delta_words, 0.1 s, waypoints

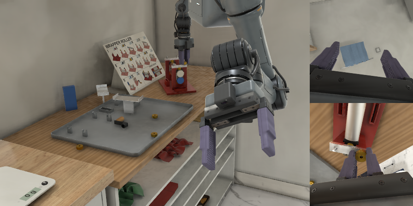R 135 486 1883, 0 100 0, 83 0 56, 24. L 120 291 524, -11 54 -84, 81 -44 -39, 94. Base. Camera 1499, -1 35 94, 100 4 0

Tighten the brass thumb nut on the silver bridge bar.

R left 1 up 1 cw 39 close 24 L right 0 tipright 1 B500500500
